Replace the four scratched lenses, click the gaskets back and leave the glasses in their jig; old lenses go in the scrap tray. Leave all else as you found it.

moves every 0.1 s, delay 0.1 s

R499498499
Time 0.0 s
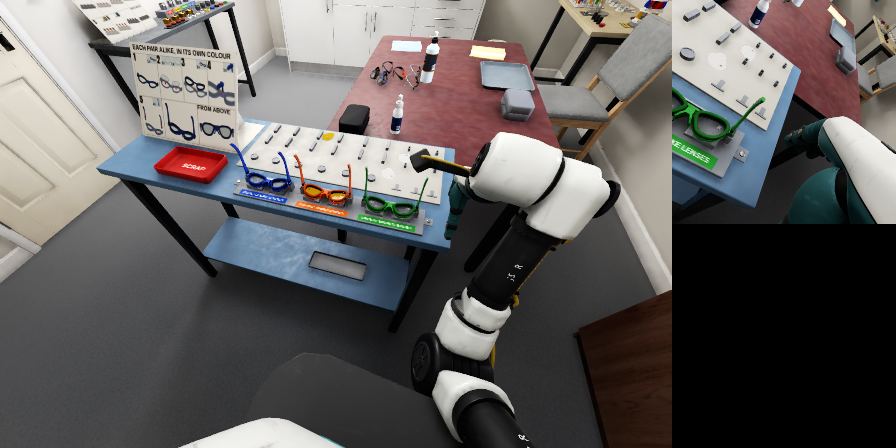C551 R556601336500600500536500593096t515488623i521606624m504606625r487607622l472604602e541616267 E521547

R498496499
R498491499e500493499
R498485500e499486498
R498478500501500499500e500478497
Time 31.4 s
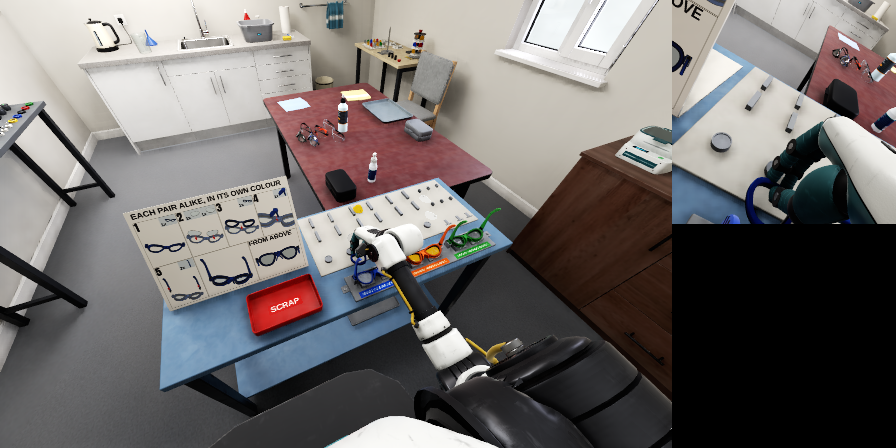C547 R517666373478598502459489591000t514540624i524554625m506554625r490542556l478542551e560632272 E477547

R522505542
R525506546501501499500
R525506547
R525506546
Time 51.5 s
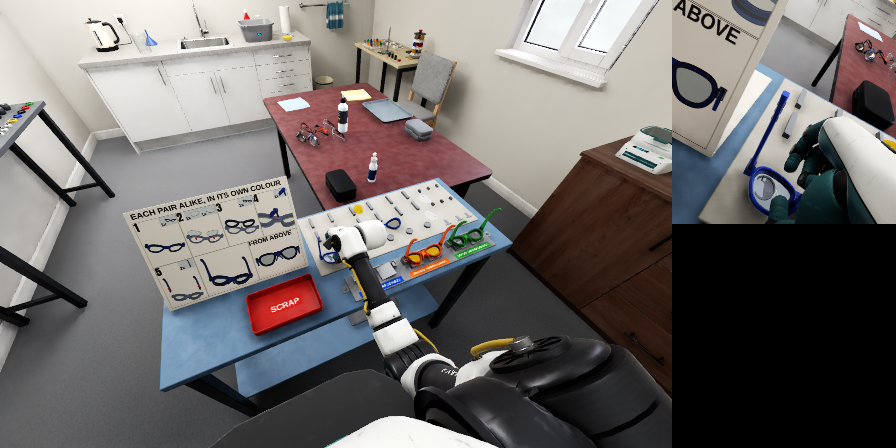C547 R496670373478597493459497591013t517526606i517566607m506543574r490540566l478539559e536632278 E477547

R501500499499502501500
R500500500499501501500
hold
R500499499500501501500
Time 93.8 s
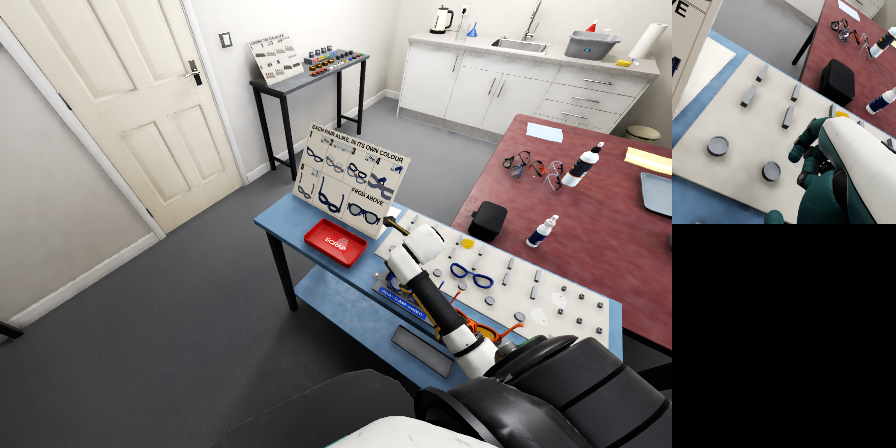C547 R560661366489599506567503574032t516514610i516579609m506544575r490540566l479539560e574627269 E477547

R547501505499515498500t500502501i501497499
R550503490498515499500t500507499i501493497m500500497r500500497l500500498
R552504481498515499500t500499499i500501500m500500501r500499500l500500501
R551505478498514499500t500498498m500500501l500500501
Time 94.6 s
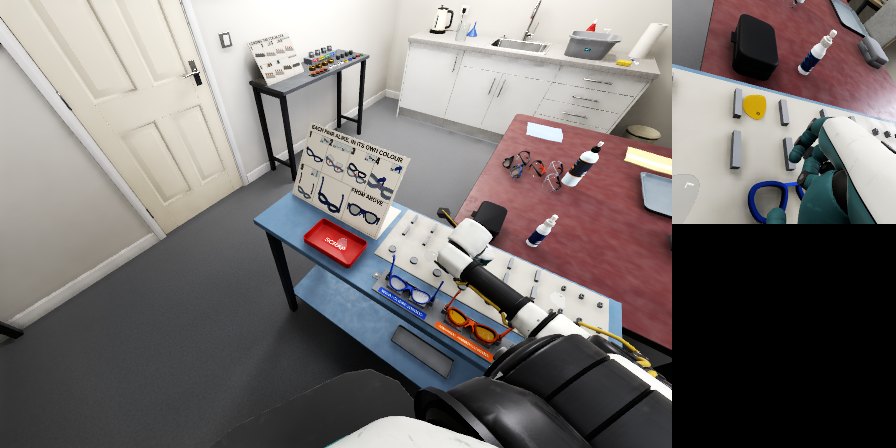C547 R597665364494600506590503544030t516516607i516578608m506544574r490540566l479539560e601605271 E477547

R551505479498514499500
R551505479498514499500
R551505479498514499500
R551505478498514499500
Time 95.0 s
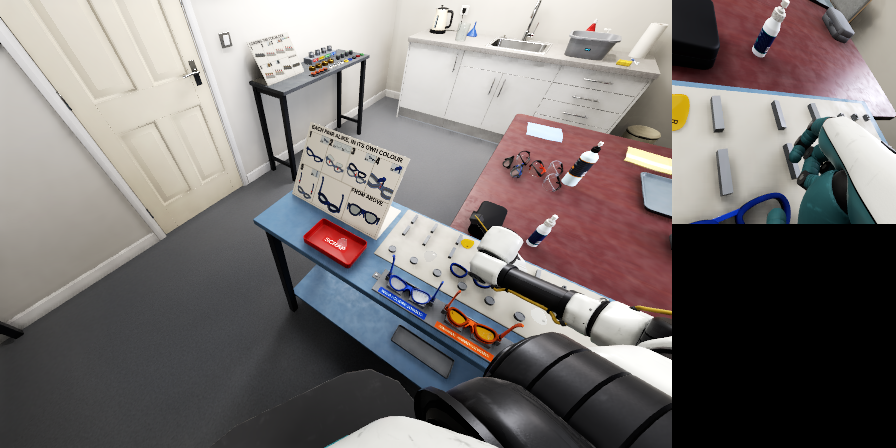C547 R621668355496600505597502523030t516516607i516578608m506544574r490540566l479539560e612588272 E477547

R552504478498514499500
R551504478498514499500
R551504479498514498500
R548504479498513498500
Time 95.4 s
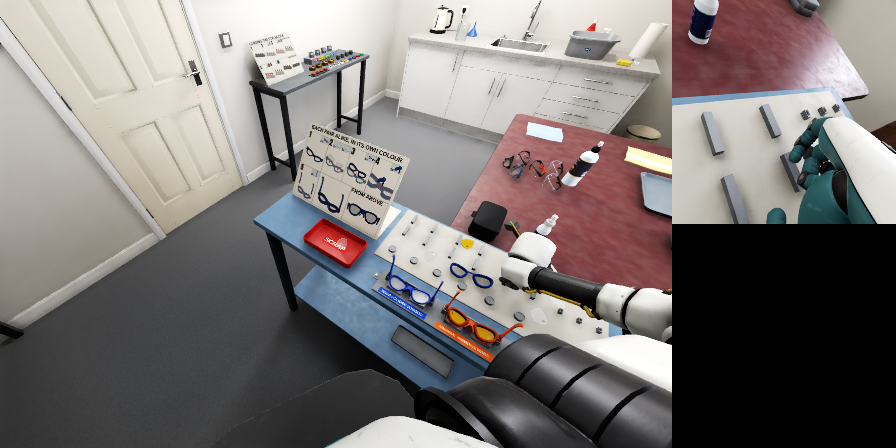C547 R642671346498600503600502504030t516516607i516578608m506544574r490540566l479539560e615578274 E477547

R546504479498513499500
R537503483499510499500
R526501488499507499500
R513499493499504499500
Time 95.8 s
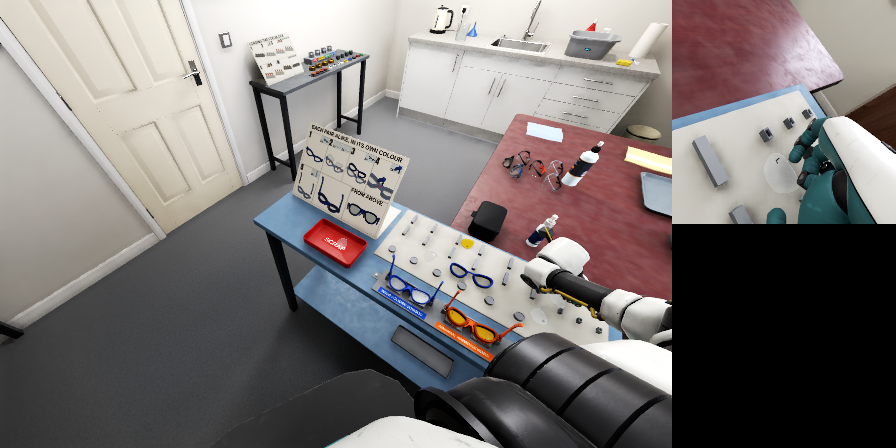C547 R659673340499600501599501488030t516516607i516578608m506544574r490540566l479539560e613585273 E477547

R503498497
hold
hold
hold
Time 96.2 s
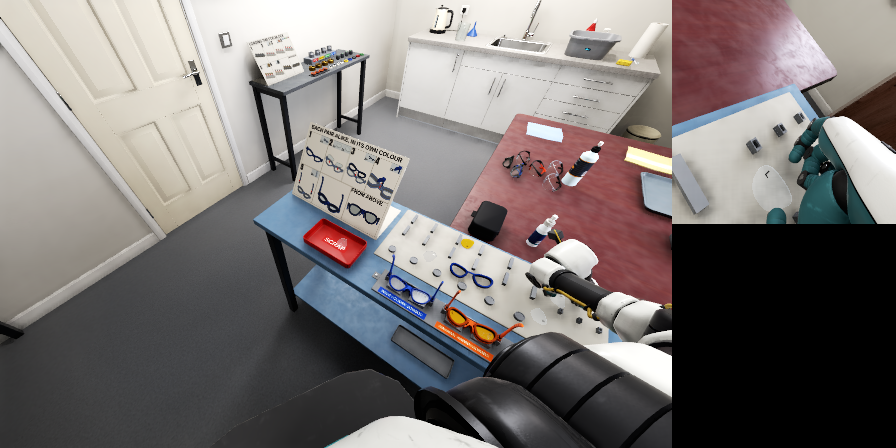C547 R664674337499600500599500483030t516516607i516578608m506544574r490540566l479539560e612587273 E477547

hold
R498496499
hold
R498496499
hold
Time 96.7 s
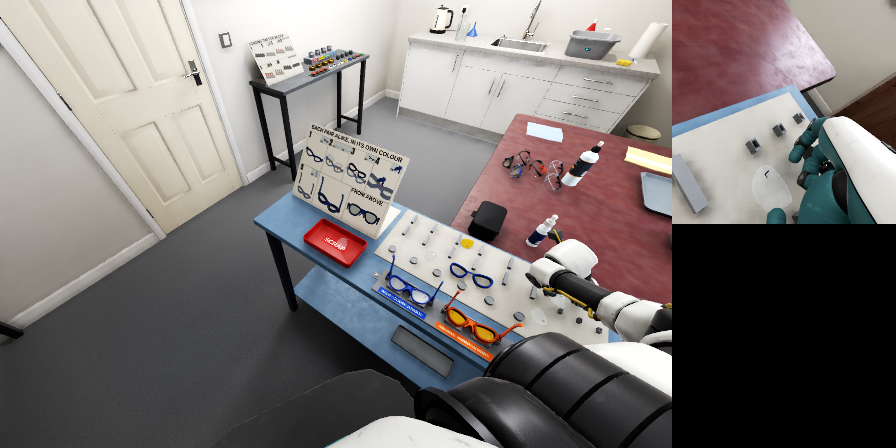C547 R664674337500600500599500483030t516516607i516578608m506544574r490540566l479539560e612587273 E477547

hold
R499501499500501499500
R498506499500502499500
R497509499500502500500
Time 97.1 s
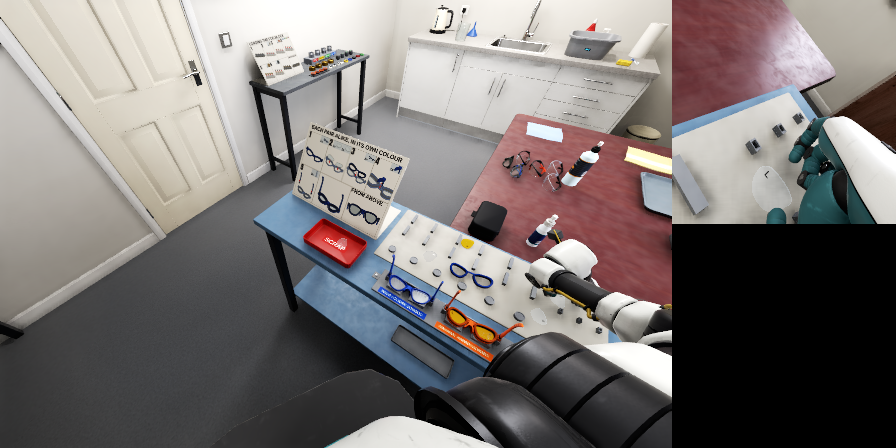C547 R664674337500600500598500482030t516516607i516578608m506544574r490540566l479539560e612588273 E477547

R497508499500501500500
R498504499
hold
hold
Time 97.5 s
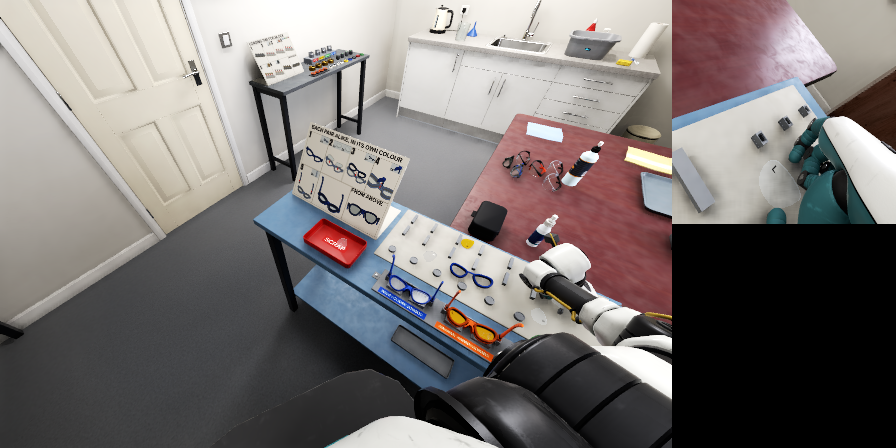C547 R664678337500600500598500481030t516516607i516578608m506544574r490540566l479539560e608594274 E477547

hold
R498498499
R498500499
R498502499
R498502500
R498498499
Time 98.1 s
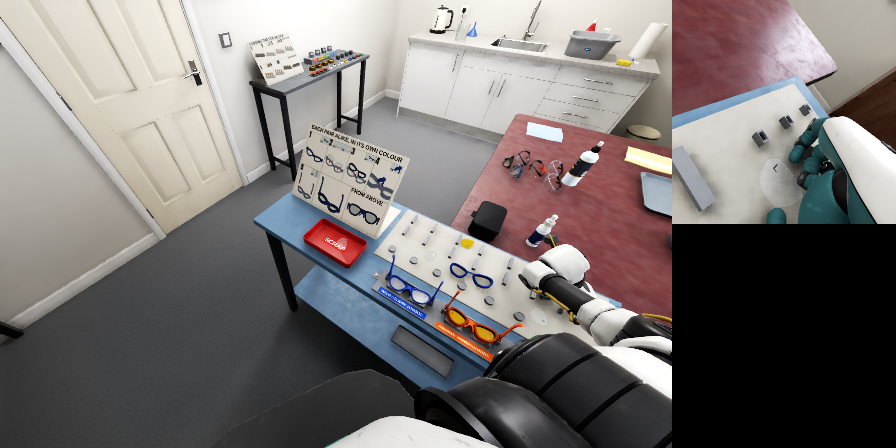C547 R664679337500600500598500481030t515516607i516578608m506544574r490540566l479539560e607595274 E477547

Rt501500500
hold
hold
hold
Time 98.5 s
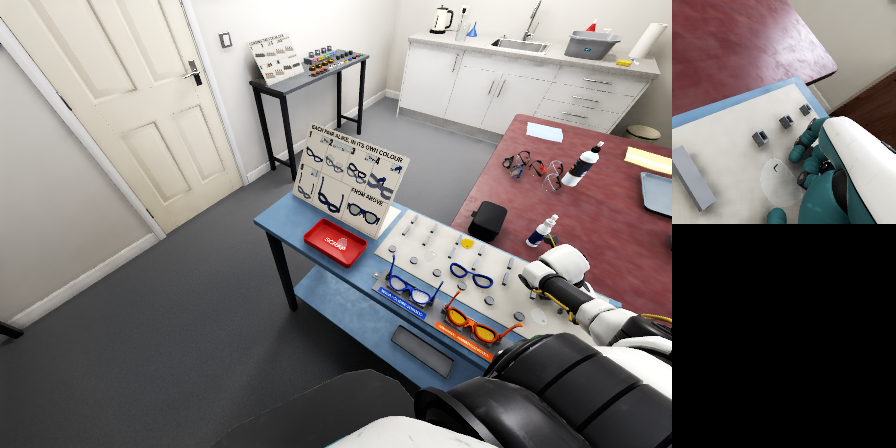C547 R664679337500600500598500481030t515516607i516578608m506544574r490540566l479539560e607595274 E477547

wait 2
Rt501504499i500495500
Rt501505499
Ri501495500
Rt501504500i501495500
Ri500495500
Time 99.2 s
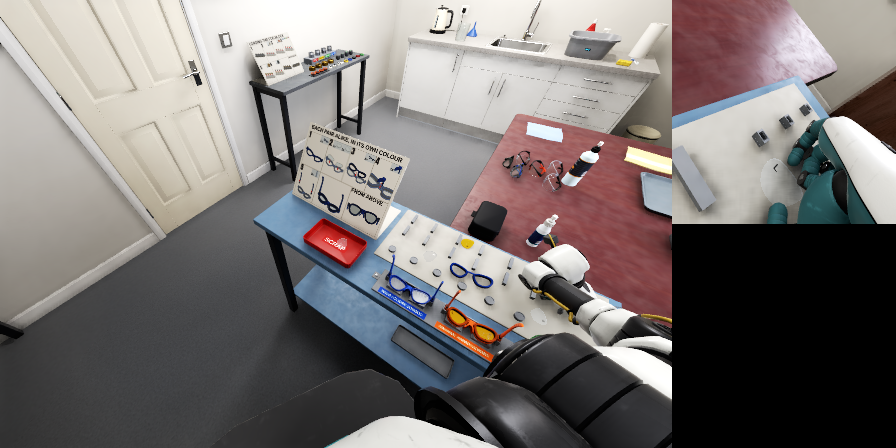C547 R664679337500600500598500481023t516520606i516573607m506544574r490540566l479539560e607595274 E477547

Ri500495500
Rt499500500i500498500
Rt499499499r500500499
Rt500502499i501497498m500500497r500500497l500500497
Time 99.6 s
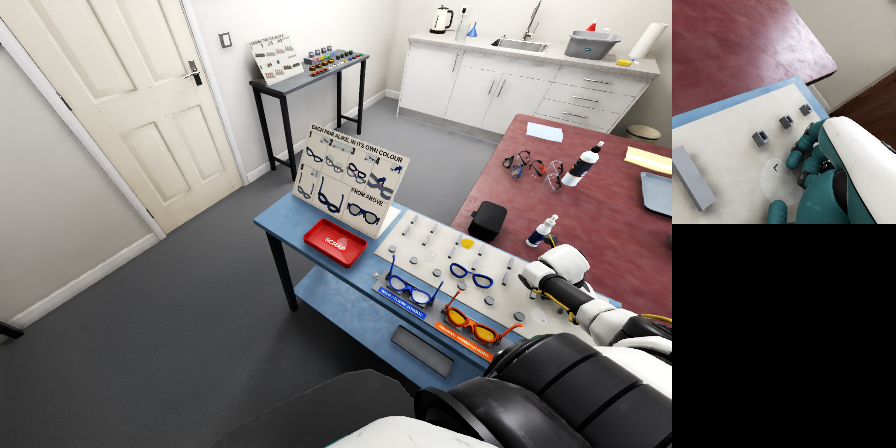C547 R664679337500600500598500481020t517522607i517570608m506544574r490540566l479539560e607595274 E477547

Rl501500497
R498493500t501504500i501496499m500500497r500500497
R498485500m500500497r500500497l501501498
R492481503500498500500t500503499i500495499m500500497l500500498
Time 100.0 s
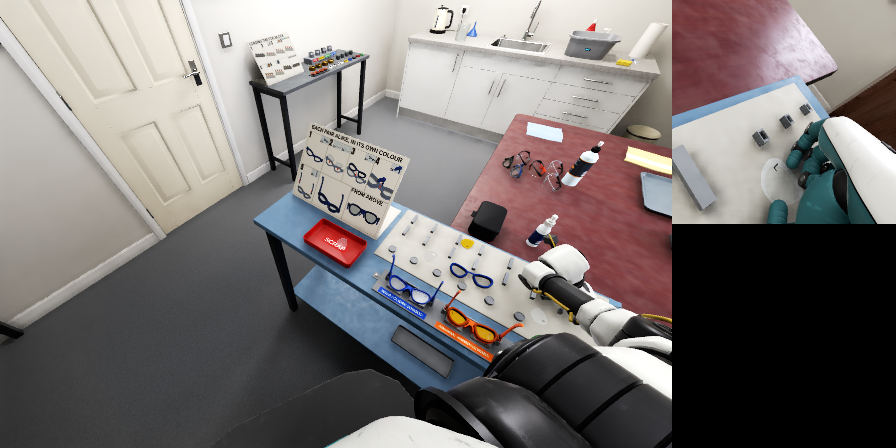C547 R664679337500600500598500481020t517522607i517570607m506544571r490540563l479539557e608595273 E477547

R480483507501495500500m500500497r500500497l500500498
R466487512501491500500m500500497l500500498
R454489516501488501500
R447490519501486501500m500500497r500501498l500501498
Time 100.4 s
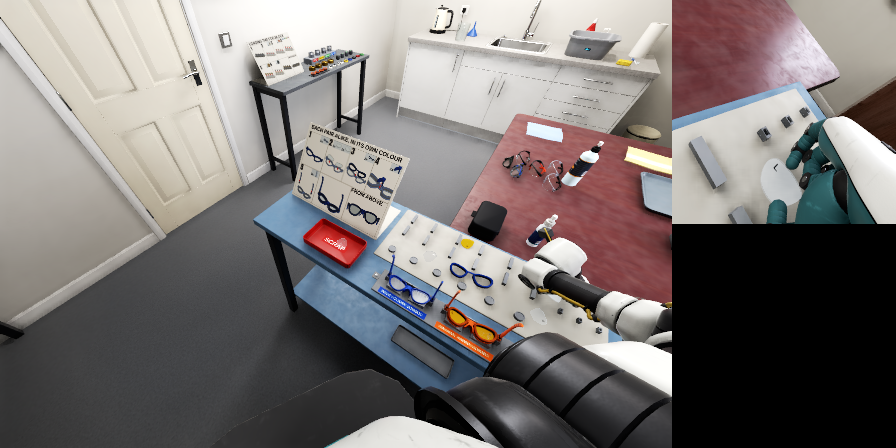C547 R657673340500600501599500487020t517522607i517570608m506544567r490540560l479540554e613585273 E477547

R444490521502485501500
R444490521502485502500
R444490521502485502500r499501499l500501499
R445490521501485501500
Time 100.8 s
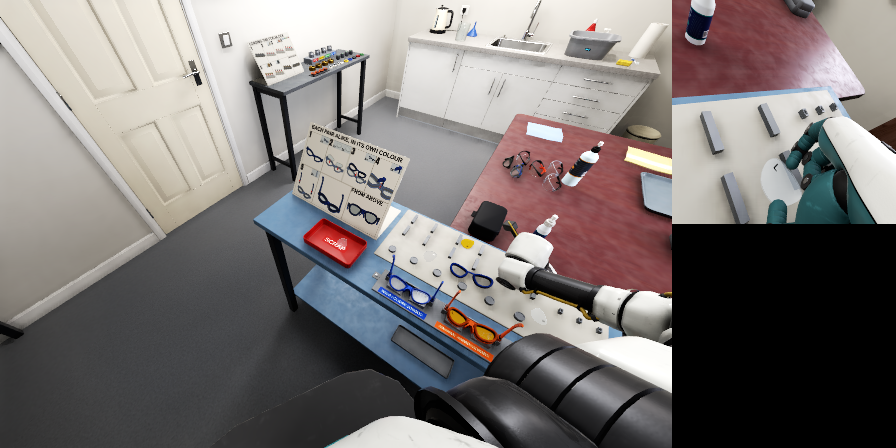C547 R639670347499600503600500505020t517522607i517570608m506544565r491541558l479541553e615580273 E477547

R445490521501485501500
R445491522502485501500
R444491522502485501500
R444491522502485501500
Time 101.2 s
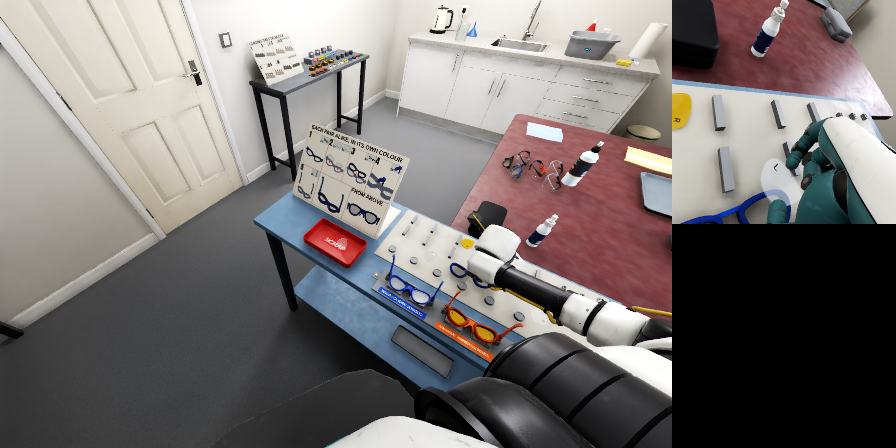C547 R614667357497600504596502528020t517522607i517570608m506544564r490541557l478542552e609593271 E477547

R445491522502485501500
R445492522502485501500
R444491522502485501500
R445491521502485501500
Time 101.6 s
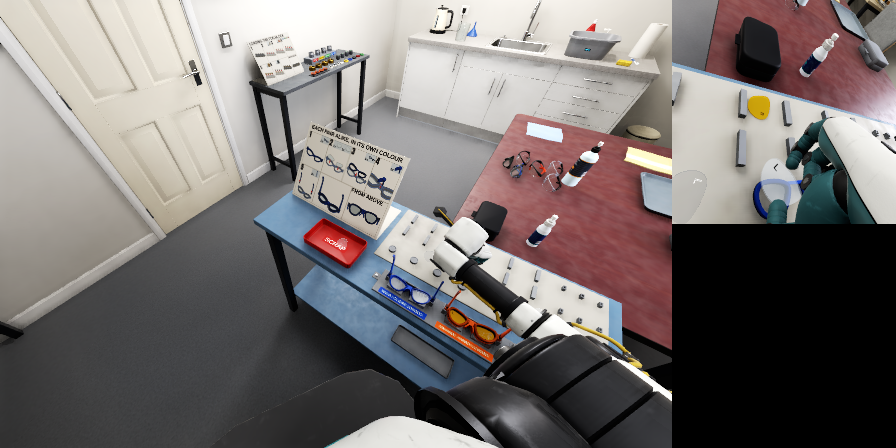C547 R592663365494600506588502547020t517522607i517570608m506544564r490541557l478542552e595612272 E477547

R448492521502486501500
R454493518502487501500
R465494514502490501500
R479495508501494500500
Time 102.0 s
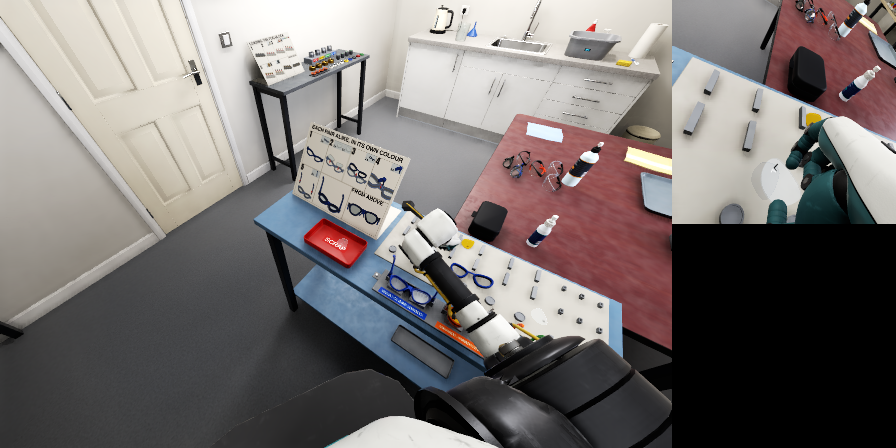C547 R574661373492599507579502562020t517522607i517570608m506544564r490541557l478542552e577623276 E477547

R491497503
hold
hold
R499499499
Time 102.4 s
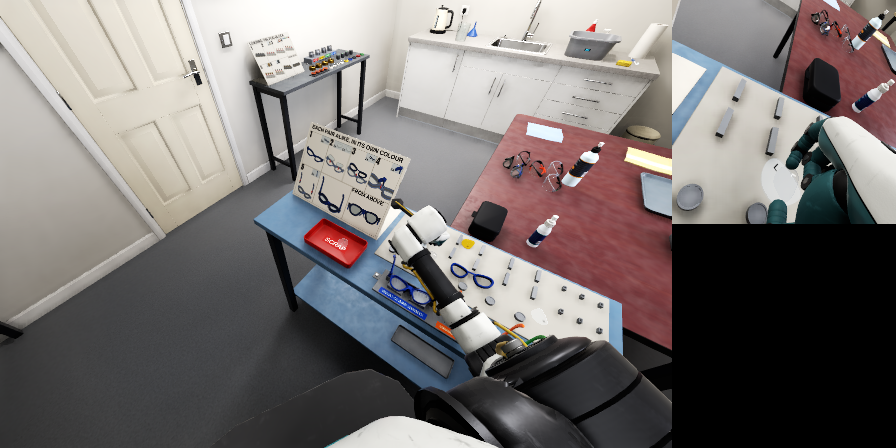C547 R566660376491599507574502568020t517522607i517570608m506544564r490541557l478542552e572625278 E477547

B499500500
B493497501
B484493502
B476490502
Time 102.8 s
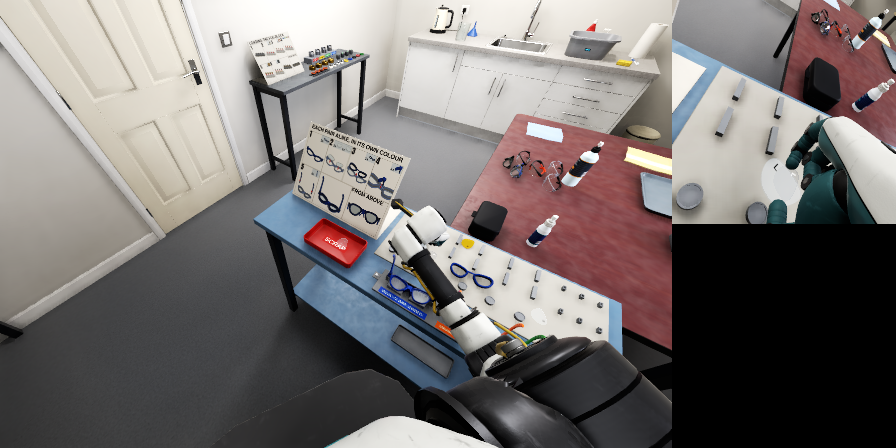C547 R566660375491599507574502568020t517522607i517570608m506544564r490541557l478542552e573625277 E477547

B476490502
B483493501
hold
hold
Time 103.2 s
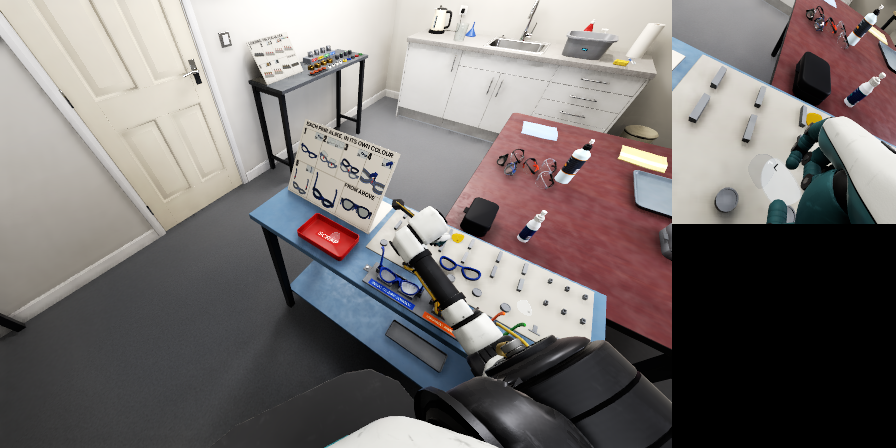C547 R566660376491599507574502568020t517522607i517570608m506544564r490541557l478542552e571625279 E477547

hold
hold
hold
hold
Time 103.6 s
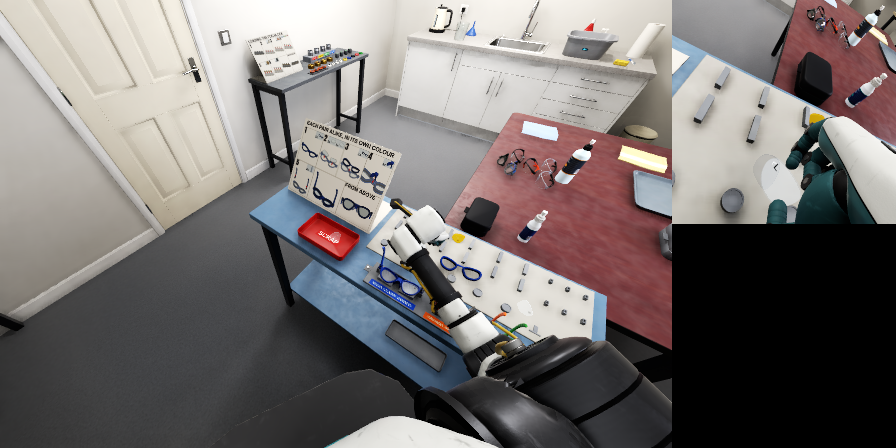C547 R566660375491599507574502567020t517522607i517570608m506544564r490541557l478542552e573625277 E477547

hold
hold
hold
hold
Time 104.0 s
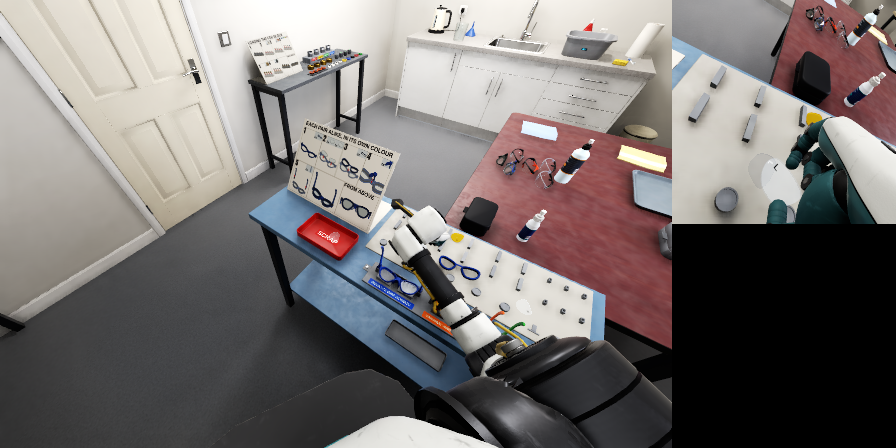C547 R566660376491599507574502567020t517522607i517570608m506544564r490541557l478542552e572625278 E477547

hold
R494500495501497500500
R489503490502493500500
R482506484502488500500
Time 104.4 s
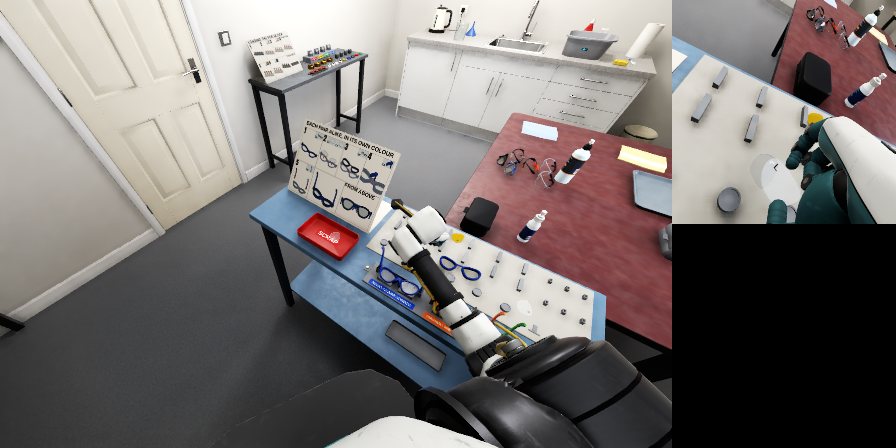C547 R566660376491599507574502568020t517522607i517570608m506544564r490541557l478542552e573626277 E477547

R477507481503485500500
R474508478504484500500
R472510477504483501500
R472510477504482501500
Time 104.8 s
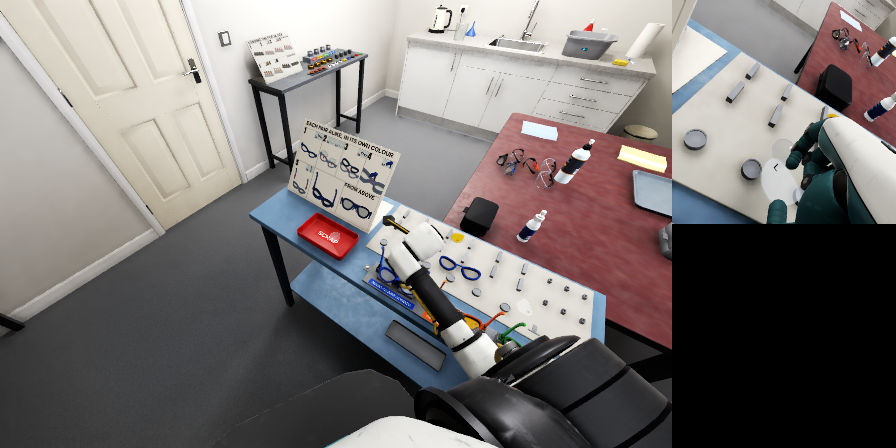C547 R557663368490599509559499581020t517522607i517570608m506544564r490541557l478542552e572628267 E477547

R473509478504482501500
R474509479504483501500
R476509481503485500500
R481507485503488500500
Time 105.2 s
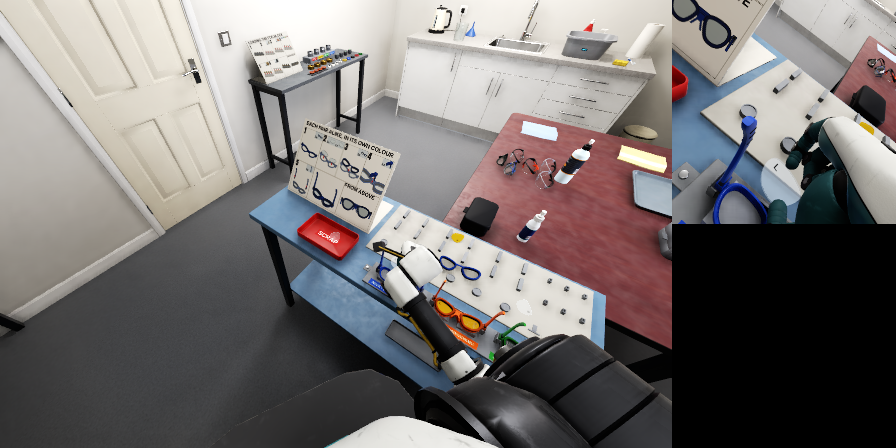C547 R547668360486598512538494592020t517522607i517570608m506544564r490541557l478542552e571630255 E477547

R487504490502492500500
R493501495
R497499499500499501500
R499499500
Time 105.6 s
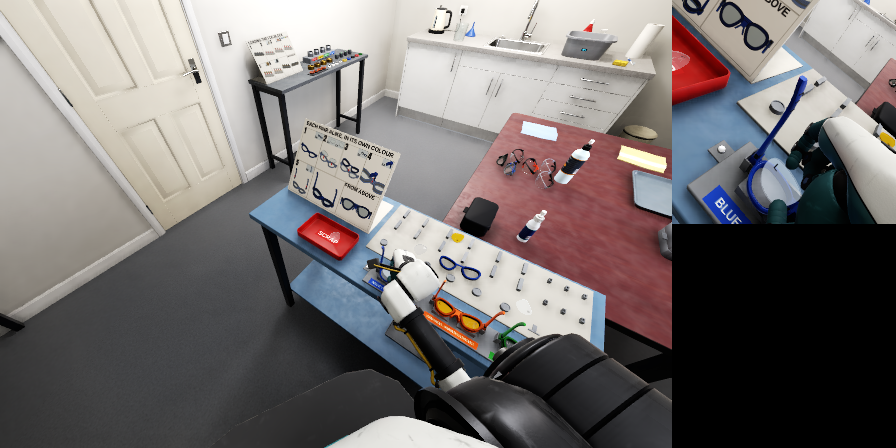C547 R541670355485598513526492596020t517522607i517570608m506544564r490541557l478542552e569631249 E477547

R499499500
hold
hold
hold
R499500501
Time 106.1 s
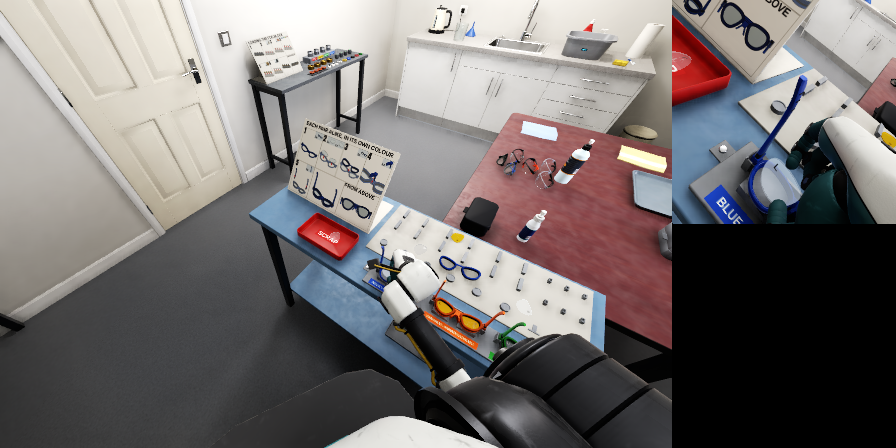C547 R541670355484598512526492596020t517522607i517570608m506544564r490541557l478542552e569631249 E477547

R499501501
hold
hold
hold
R499504500499500499500
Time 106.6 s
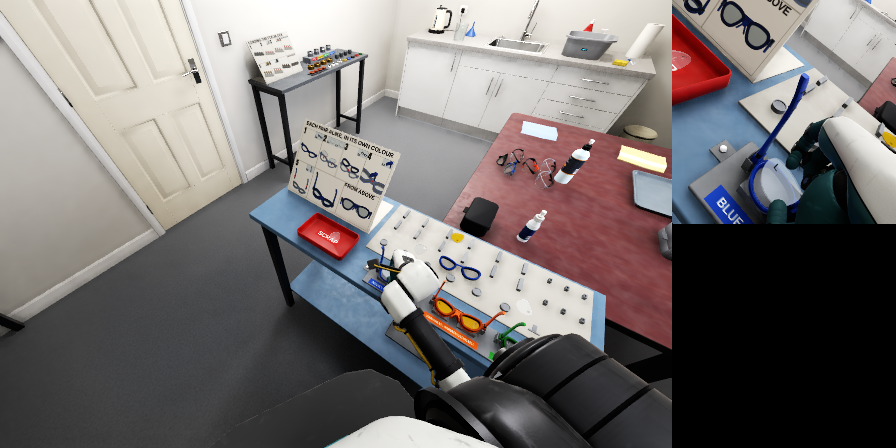C547 R541670355484598512526492596020t517522607i517570608m506544564r490541557l478542552e569631249 E477547

R499508500499500498500
R498507500
hold
R499499500
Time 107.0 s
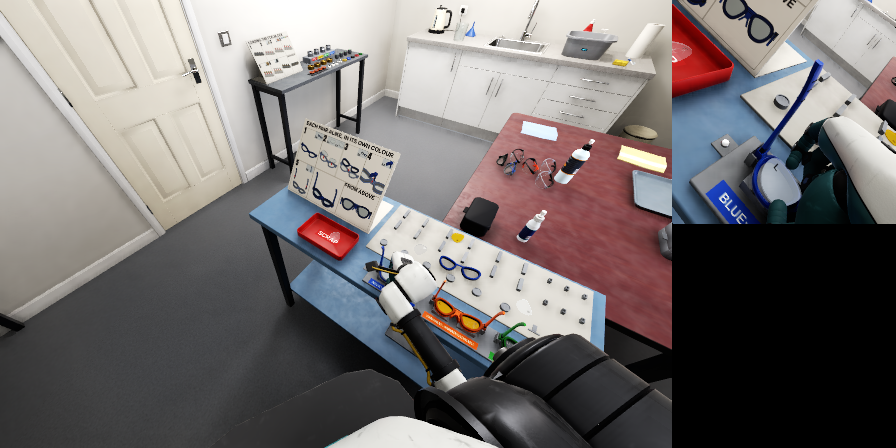C547 R541673355486598512526492596020t517522607i517570608m506544564r490541557l478542552e567632249 E477547

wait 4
R499500500
R499502501
R498503501t499503498m500501500r500501500
R498503501
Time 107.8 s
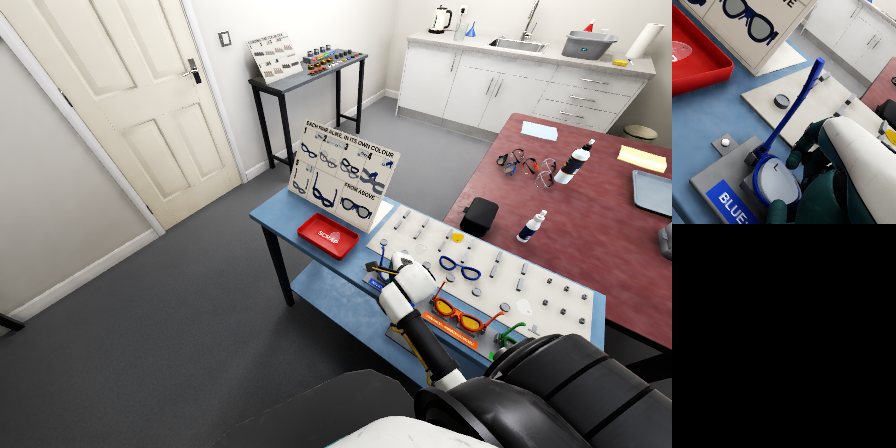C547 R541673355486598512526492596020t517522607i517570608m506544564r490541557l478542552e567632249 E477547

R498502500
hold
R499499500
hold
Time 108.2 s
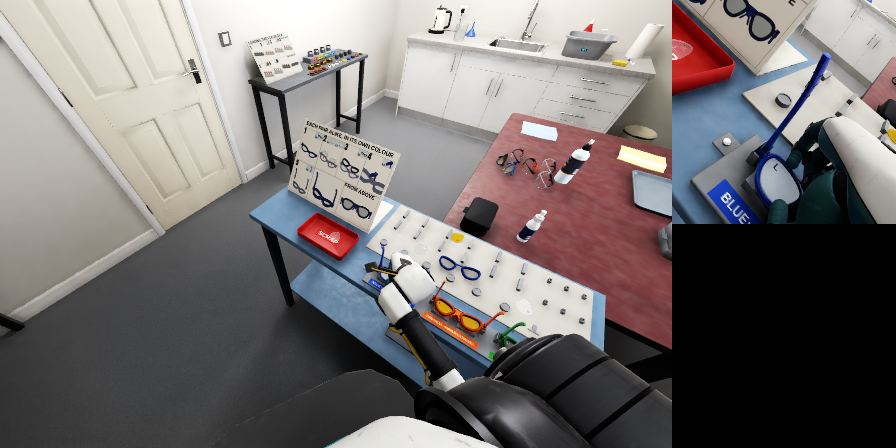C547 R541674356486598512526492596020t517523606i517570608m506545564r490542557l478542552e566632250 E477547

hold
R499499500
hold
hold
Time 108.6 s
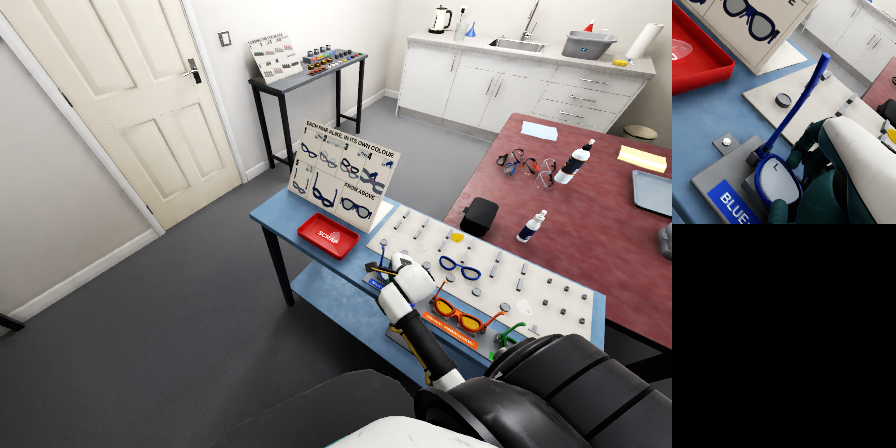C547 R541674356486598512526492596020t517523606i517570608m506545564r490542557l478542552e566632249 E477547

Rt500501499i501497499
Rt500499500i500499500
Rt500498500i500502500
Rt498496500i499505500
Rt499496500
hold
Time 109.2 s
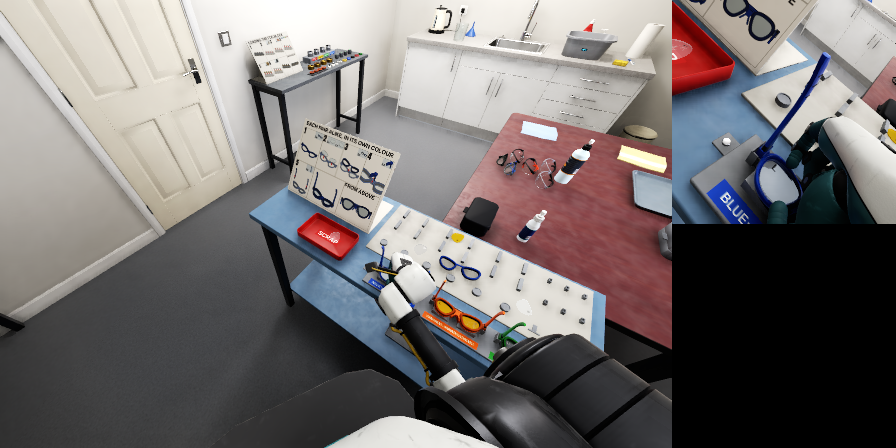C547 R541674356486598512526492596023t516521606i517572608m506545564r490542557l478542552e566632249 E477547

Ri500502500
R499499500i500502500
R499498500500500501500m500499502r500500502l500500501
R499496500m500499505l501498503
R499496500t502511500i501488500m500499509r500498508l501497508
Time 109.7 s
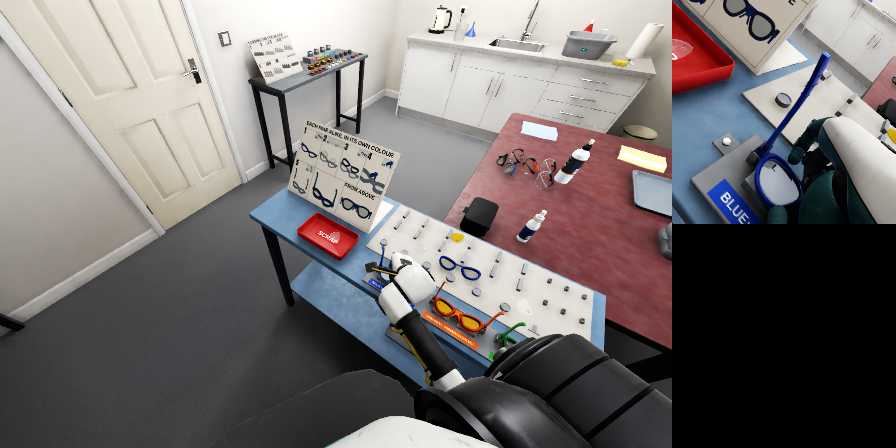C547 R541674355485598512526493596027t516518606i516576608m506545565r490542558l478542552e567632249 E477547

Rt502512500
Ri502488500m500500505
Rr500500502
Rt500502500i500495500
